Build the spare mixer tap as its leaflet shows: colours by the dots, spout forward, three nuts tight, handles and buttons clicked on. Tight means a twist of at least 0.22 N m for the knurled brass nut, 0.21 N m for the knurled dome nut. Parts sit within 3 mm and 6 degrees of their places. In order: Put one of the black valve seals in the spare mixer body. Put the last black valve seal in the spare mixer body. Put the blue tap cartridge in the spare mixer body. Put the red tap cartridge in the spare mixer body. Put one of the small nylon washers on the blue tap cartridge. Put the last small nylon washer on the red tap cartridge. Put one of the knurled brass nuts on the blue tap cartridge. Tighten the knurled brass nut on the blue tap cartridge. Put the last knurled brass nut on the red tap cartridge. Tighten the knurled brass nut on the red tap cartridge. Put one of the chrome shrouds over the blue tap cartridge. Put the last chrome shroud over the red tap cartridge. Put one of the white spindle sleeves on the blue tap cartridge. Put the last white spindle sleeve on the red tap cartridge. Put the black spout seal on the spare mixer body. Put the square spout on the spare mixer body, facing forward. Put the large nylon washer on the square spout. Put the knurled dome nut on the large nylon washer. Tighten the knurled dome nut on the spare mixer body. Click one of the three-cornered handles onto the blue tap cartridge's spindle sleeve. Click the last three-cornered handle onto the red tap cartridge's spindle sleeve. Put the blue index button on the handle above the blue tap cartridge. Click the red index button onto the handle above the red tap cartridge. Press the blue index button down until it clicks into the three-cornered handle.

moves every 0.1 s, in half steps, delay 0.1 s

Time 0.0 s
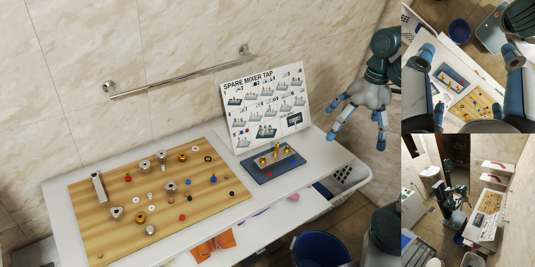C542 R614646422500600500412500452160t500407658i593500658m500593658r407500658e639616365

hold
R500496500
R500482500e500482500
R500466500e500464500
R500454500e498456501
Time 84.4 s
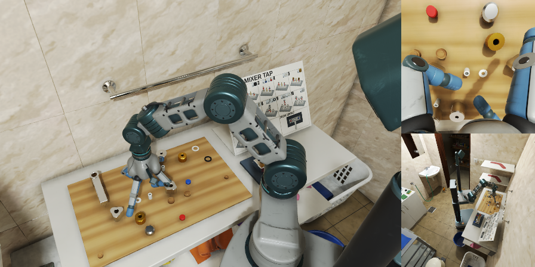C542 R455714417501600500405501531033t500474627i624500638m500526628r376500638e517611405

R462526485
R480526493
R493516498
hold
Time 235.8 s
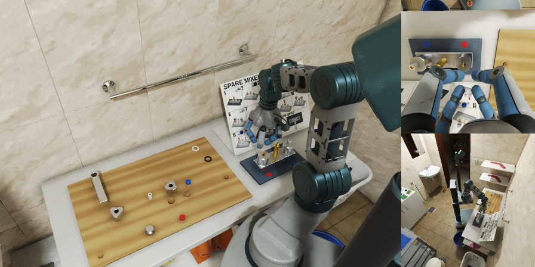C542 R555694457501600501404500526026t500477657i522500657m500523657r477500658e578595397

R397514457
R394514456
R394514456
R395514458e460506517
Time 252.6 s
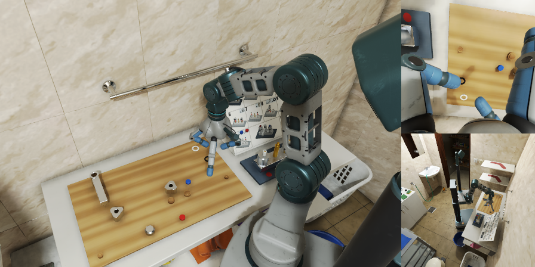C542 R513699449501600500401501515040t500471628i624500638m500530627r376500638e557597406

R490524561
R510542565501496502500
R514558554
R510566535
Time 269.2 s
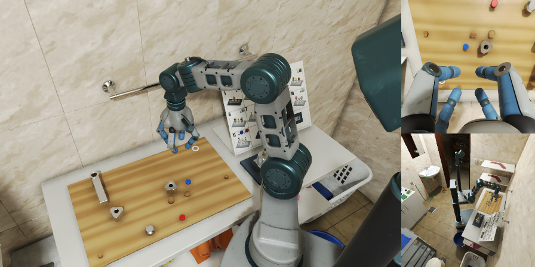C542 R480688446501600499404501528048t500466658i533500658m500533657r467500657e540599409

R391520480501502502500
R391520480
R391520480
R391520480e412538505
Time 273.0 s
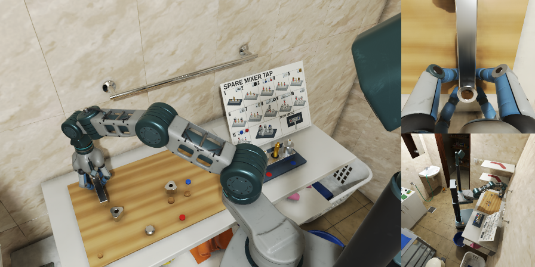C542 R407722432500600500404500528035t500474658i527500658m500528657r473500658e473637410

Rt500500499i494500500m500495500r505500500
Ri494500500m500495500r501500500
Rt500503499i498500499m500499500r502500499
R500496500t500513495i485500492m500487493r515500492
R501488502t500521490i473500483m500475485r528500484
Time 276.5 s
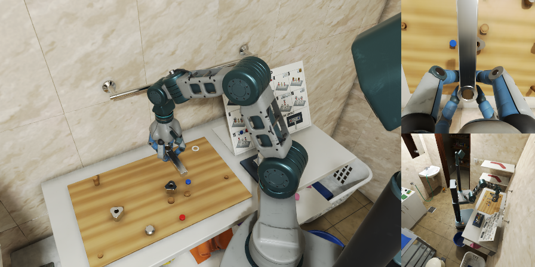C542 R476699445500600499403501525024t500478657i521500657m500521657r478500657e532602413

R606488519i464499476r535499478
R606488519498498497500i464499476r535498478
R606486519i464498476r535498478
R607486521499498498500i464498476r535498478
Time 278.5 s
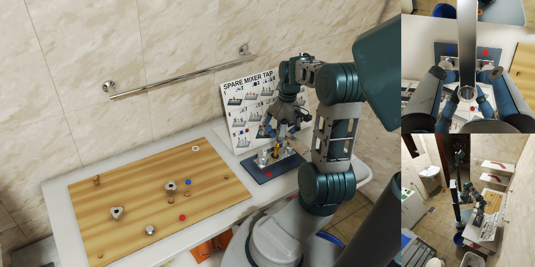C542 R576693463502600496401503517024t500478657i521500657m500521657r478500657e582597401

Ri464498475r535498478
R499500498499500498500i464498475r535498478
R499500498i464498475r535498478
Ri464498475r535498478
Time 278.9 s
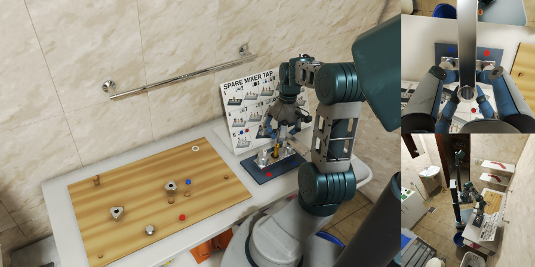C542 R576693463503600496401504517024t500478657i521500657m500521657r478500657e582597402

Ri464498475r535498478
R500504500i464498475r535497478
R499508498i464498475r535497478
R499510498i464497475r535497478
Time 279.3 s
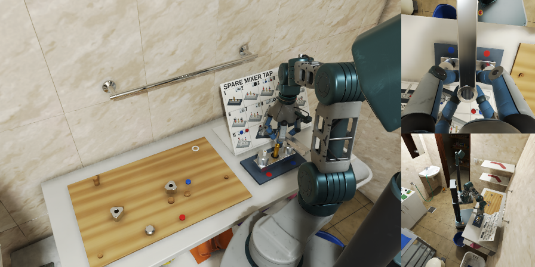C542 R576694463503600496401504517024t500478657i521500657m500521657r478500657e582597402

R499508498i464497475r535497478
R500508500i464497475r535497478
R500510500i464497475m499466477r535497478
R500518500i464497475m499466477r535497478
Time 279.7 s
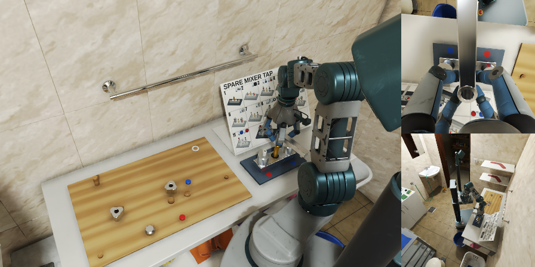C542 R576696463503600496401504517024t500478657i521500657m500521657r478500657e582597403

R500528500i464497475m499466477r535497478
R500532500i464497475m499466477r535497478e505510514
R500532500t500524488i464497476r535497478
R500532500i464497475m499466478r535497478
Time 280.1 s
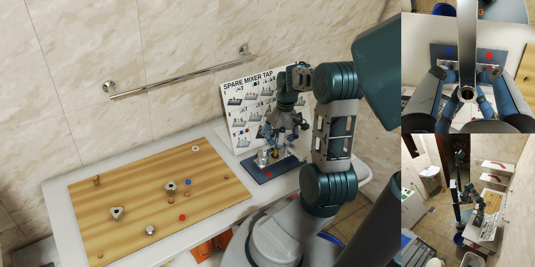C542 R576702463503600495401504517024t500478657i521500657m500521657r478500657e582598405

R497532500i464497475m499466478r535497478
R499532498i464497475m499466477r535497478
R500530500i464497475m499466477r535497478
R500524500t500524487i464497475m499466478r535497478
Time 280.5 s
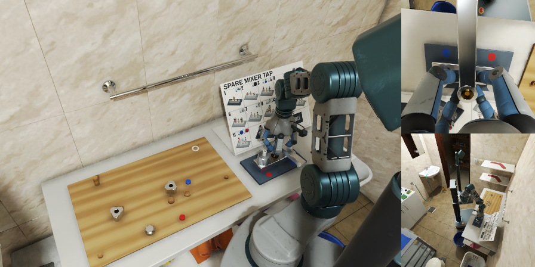C542 R576709463503600496401504517024t500478657i521500657m500521657r478500657e582600409

R500516500i464497475m499466478r535497478
Ri464497475m499466478r535497478
Ri464497475m499466478r535497478
Ri464497475m499466478r535497478
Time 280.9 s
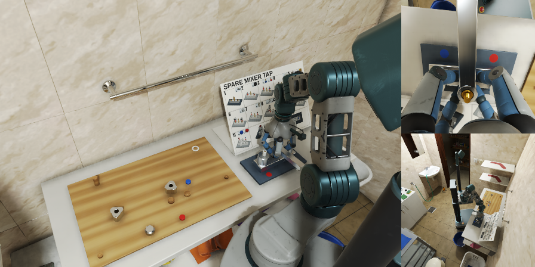C542 R576713463503600496401504517024t500478657i521500657m500521657r478500657e581601411

Ri464497475m499466478r535497478
R498500501t500518491i472498483m499474485r527497485
Rt500506498i490499496m500491496r510499496
Rt500499500i501500500m500501500r499500500
Rt500497500i503500500m500503500r497500500
Rt500495500i504500500m500505500r495500500
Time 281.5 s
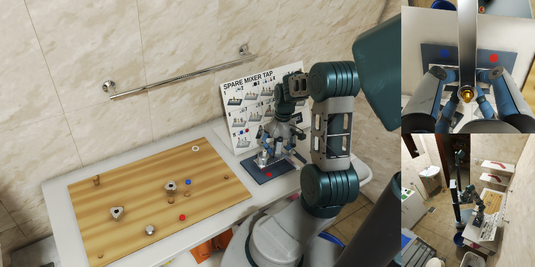C542 R576712463503600496402504517027t500477658i522500658m500522657r476500657e581601411

Rt500490499i511500499m500511500r489500500
Rm500509500r492500500
Rt500495500i507500500
Ri502500500r499500500
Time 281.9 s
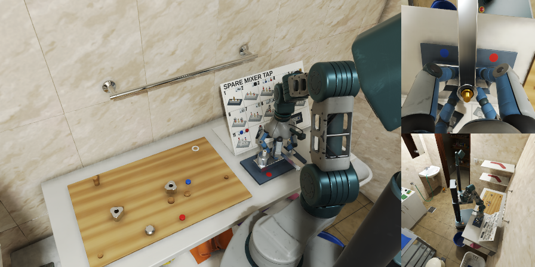C542 R576713463503600495401504517045t500467657i531500657m500531657r468500657e581601411

hold
Rt500501500
R502492499
R500482500
R499470498501500502500
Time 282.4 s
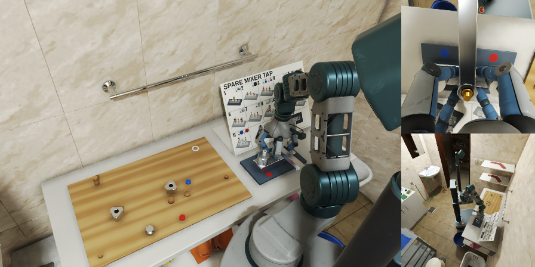C542 R576711463503600495401504517048t500467657i533500657m500533657r467500657e581601411

R499460498504500502500
R502448499504500502500
R502442499504500502500
R500446500502500503500
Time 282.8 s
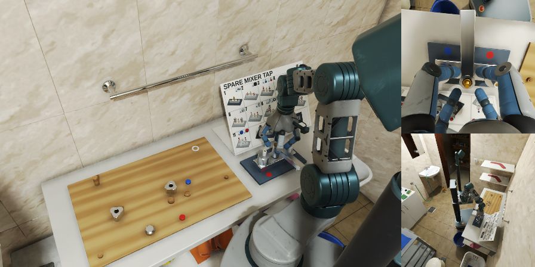C542 R576702463502600498401502517048t500467657i533500657m500533657r467500657e582598405

R500458500502500503500
R500476500
hold
hold
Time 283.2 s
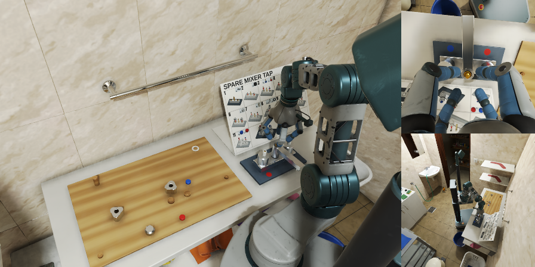C542 R576694463500600500401500517048t500467657i533500657m500533657r467500657e584596399

hold
Rt500497501i505500502m500503502r495500502
Rt500483505i522500505m500517505r478500505
Rt500462505i553500502m500539505r447500502
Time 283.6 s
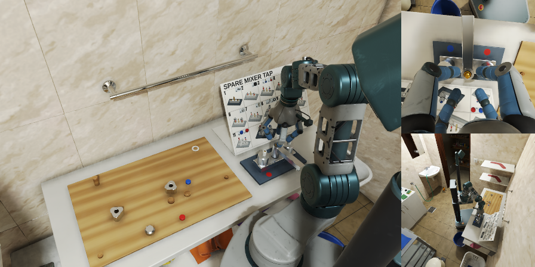C542 R576695463500600500401500517052t500465658i536500658m500535658r464500658e584596400

Rt500452500i575500486m500547501r425500486
Rt500459495i560500482m500543496r440500482
Rm500527494r467500484
Ri514500490r486500490
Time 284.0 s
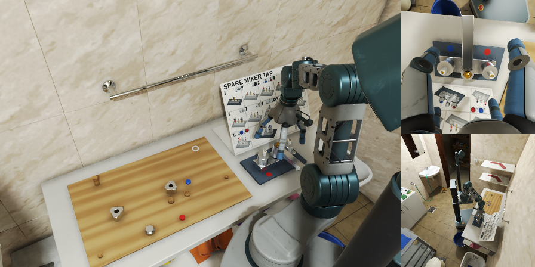C542 R576695463500600500401500517155t500412659i609500650m500585660r391500650e583596400

Ri512500491m500505498r488500491
Rr490500492
R500490500t500511500i506500495m500488500
R500470500m500488500
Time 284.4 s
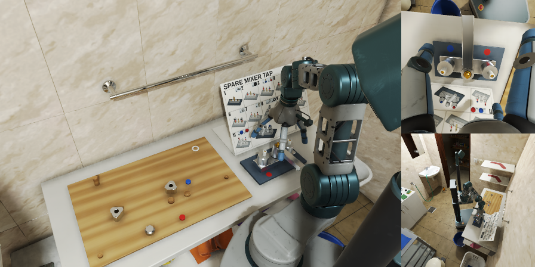C542 R576695463500600500401500517160t500407658i623500639m500593658r377500639e583596400

R500444500t500510499i501500499m500489499
R497422500t500510499m500490499
R490408500t500511500m500489500
R480400500t500512500m500488500
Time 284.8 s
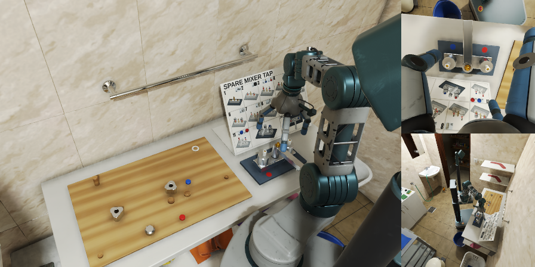C542 R576681463500600500401500517135t500423658i624500638m500577657r376500638e584595395

R463404500t500512500m500488500
R440416499t500511500m500488500
R416442500500502500500t500512500m500488500e481500509
R398470500t500512500m500488500
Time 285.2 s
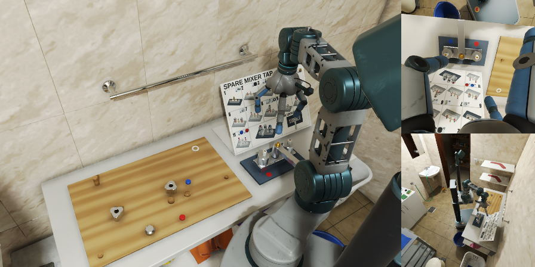C542 R566662463500600501401500517106t500438658i624500638m500563657r376500638e581594392

R392496497498502501500t500512500m500488500
R388516500498504501500t500512495m500488500
R390526498t500512485m500488491
R393530496500502500500t500512477m500488482
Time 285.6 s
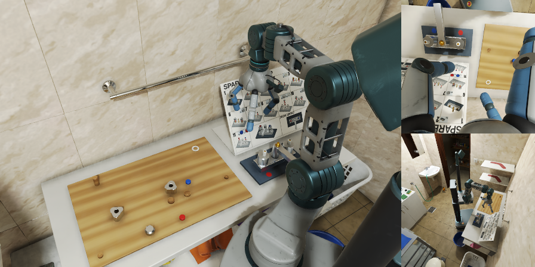C542 R543662463500600500402500520075t500455655i624500638m500549657r376500638e575594396

R394532498500504500500t500512477m500486472
R393534499t500509485m500488478
R393534499501504502500t500503493m500497488
R396534499t500502498m500498495
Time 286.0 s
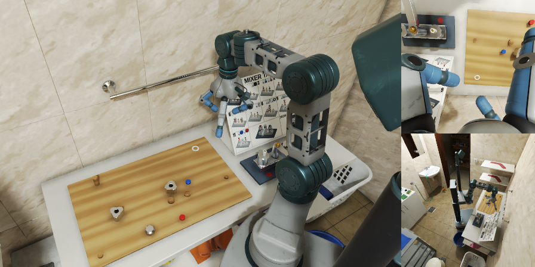C542 R521669462501600500403501522044t500469629i624500638m500532631r376500638e564595404

R398542505500502503500m500498498
R405552515500502503500t500503498i499500501r501500501e436522544
R423562527501502502500t500501500i500500499m500499499e440530546
R448572538501502502500i500500499m500499500
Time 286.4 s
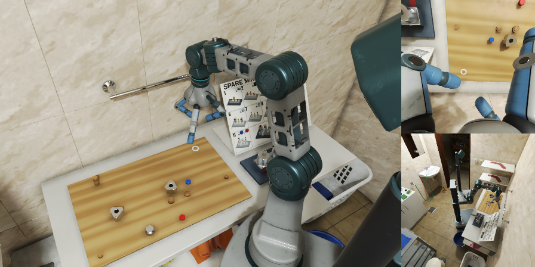C542 R500679464501600499403501524041t500471627i624500638m500530628r376500638e550598412

R477582549501502502500i501500499m500499500
R501590559r500500499
R513594555
R515596544r499500499
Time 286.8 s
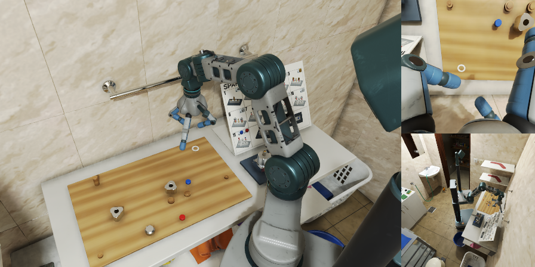C542 R495697475501600499403501526040t500471628i625500637m500530628r377500639e540606423

R512590531
R510578520503502500500
R508562511
R506546505
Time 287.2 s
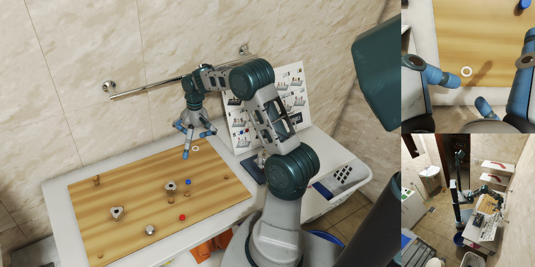C542 R497715481500600500404501526040t500471628i625500638m500530628r375500638e536613431

R504528502
R501512502
hold
hold
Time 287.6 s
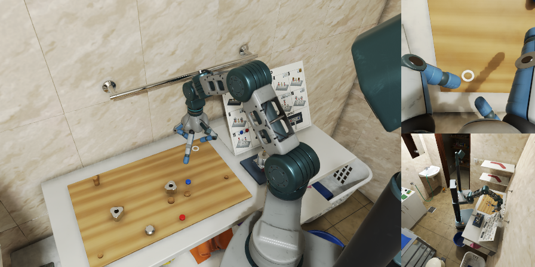C542 R497720481500600500404500527040t500471628i625500638m500530628r376500638e535616433

hold
R502510499e504510502
R503520498
R503526498
R500526497
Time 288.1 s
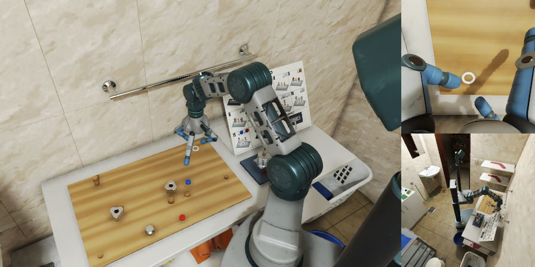C542 R498723481500600500404500527040t500471628i625500638m500530628r376500638e535617434

R499528498
R500530497
R500532500
R500530500
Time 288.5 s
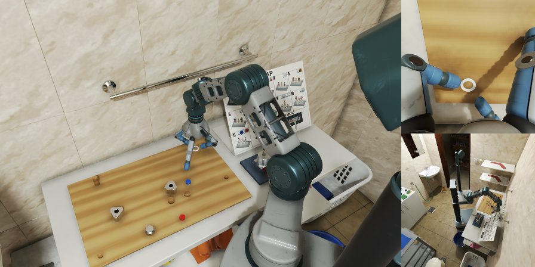C542 R498729480500600500404500527040t500471628i625500638m500530628r376500638e534620435

R500522500
R502518499500500500500i497500503
R500514497i495500505
R500512497i494500506
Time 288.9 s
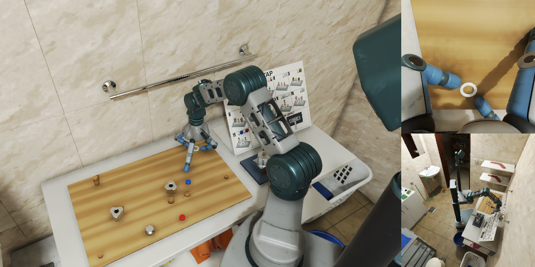C542 R498732481499600499404500527039t500471627i629500633m500529627r374500636e533622437

Rt500499500i493500507r502500502
Ri492500508
Rt500505500m500495500
Ri494500506
Rt500505500i495500505m500495500
Rt500505500m500495500
Rt500505500m500495500
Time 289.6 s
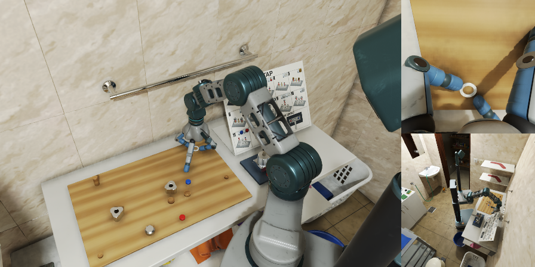C542 R498732481499600498404500527030t500476627i629500633m500525627r374500636e533622437

Rt500505500m500495500
Rt500505500m500495500
Rt500505500m500495500
R500506500t500500499m500499499
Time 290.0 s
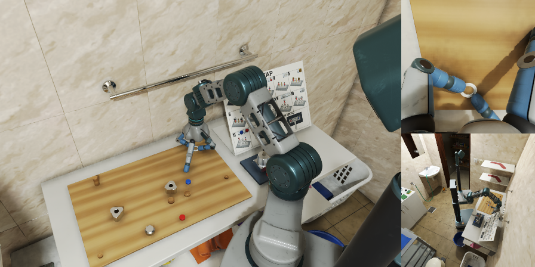C542 R498732481499600499404500527020t500481627i630500632m500520627r374500636e533622437

R500502500t500501498i494500506m500497497r506500505
R500498500r506500506
R500492500t500503498m500496497r506500506
R500490500i494500506r507500506
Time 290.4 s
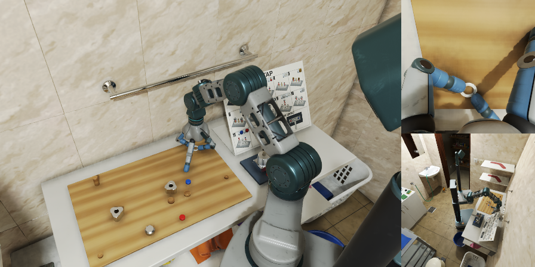C542 R498732481500600499404500526020t500481627i629500634m500520628r376500638e533622437

R500488500i494500506r507500506
R500482500i494500506r507500505
R500476500i493500506r507500505
R500472500i493500506r506500504
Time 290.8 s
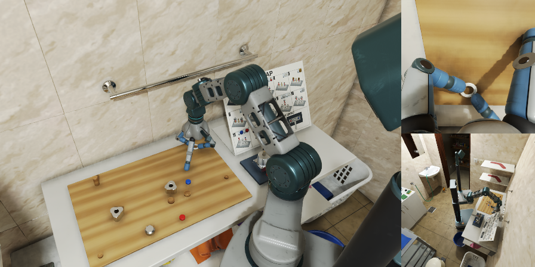C542 R498729481500600500404500526019t500481627i622500640m500520628r384500645e533620436

R500472500i493500505r507500505
R500472500i493500505r507500504
R501474502i494500504r505500503
R500484500i493500505
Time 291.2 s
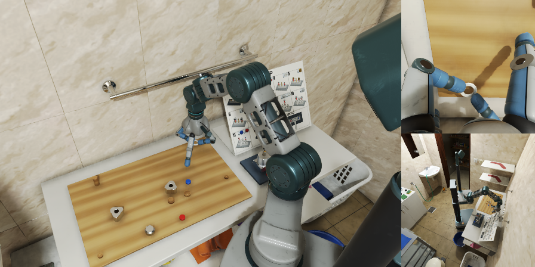C542 R498723481500600500404500526019t500481627i613500647m500520628r392500651e535617434

Ri493500504r503500501
R500500500
hold
Ri496500502r501500501
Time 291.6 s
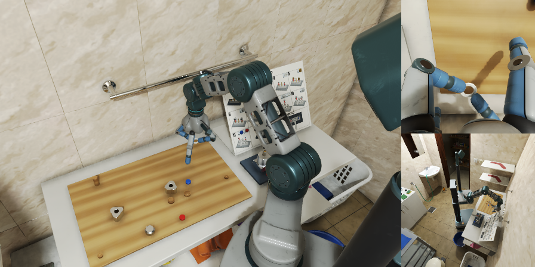C542 R498721481500600500404500526019t500481627i605500652m500520628r397500653e535616433

hold
R500490500
R500470500
R500446500
R500428500
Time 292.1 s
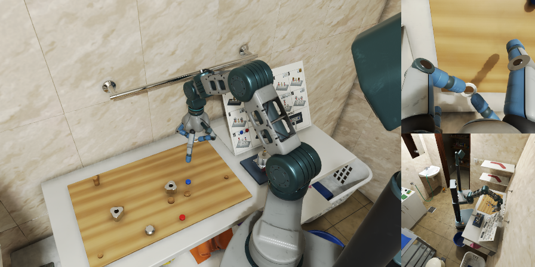C542 R498718481500600500404500526019t500481627i602500653m500520628r398500654e536615433

R499412498e520474476
R499400498e520476476
R499394496
R497394490
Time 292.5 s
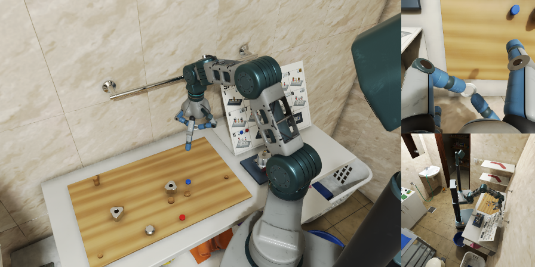C542 R498700481500600500404500526019t500482627i602500654m500520628r398500654e540609427

R491404474
R484420455
R488444439
R498466432
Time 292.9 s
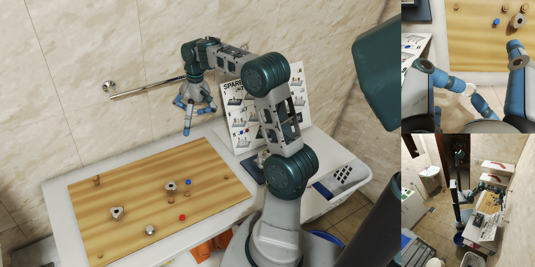C542 R496680475500600500404500526019t500482627i602500654m500520628r398500654e542603421

R525480440
R560488456
R590490477
R603492492
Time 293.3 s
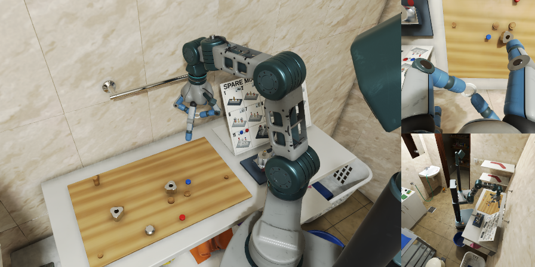C542 R501674463500600501404500527019t500482627i602500654m500520628r398500654e550598411

R606494499
R608496503
R608496503
R608494503e556498472
